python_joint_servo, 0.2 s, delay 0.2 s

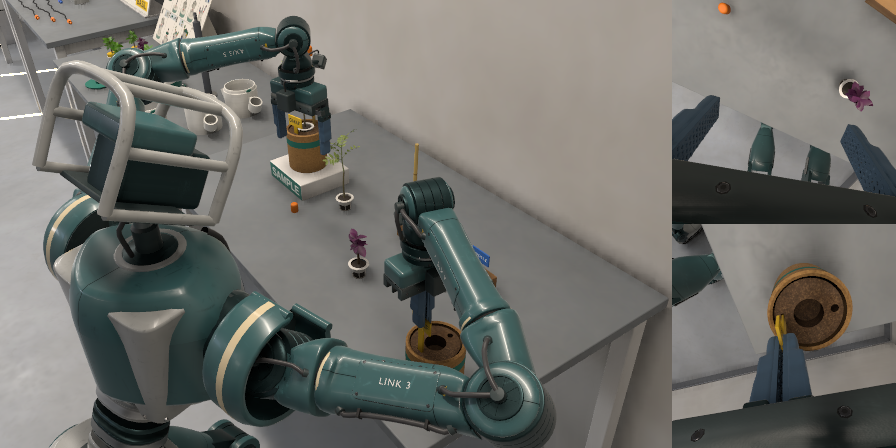R joints 135 75 -104 130 -61 105 -14, 289 -289 971, -1 0 -100, 95 -31 -1, 2. L joints 135 25 -114 77 -51 97 -134, 479 141 1064, 0 0 -100, 0 -100 0, 110. Torso joints 249. Base. Camera -340 -730 1675, 59 57 -57, 67 -74 -5
right.servo_j([2.356, 1.307, -1.807, 2.273, -1.061, 1.840, -0.248])
right.gripper.move(0.002)
left.servo_j([2.352, 0.433, -1.991, 1.340, -0.887, 1.697, -2.343])
left.gripper.move(0.110)
torso.move(0.249)
base.move(0.000, 0.000, 0.000)

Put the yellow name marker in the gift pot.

right.servo_j([2.299, 1.340, -1.830, 2.324, -1.128, 1.789, -0.248])
right.gripper.move(0.000)
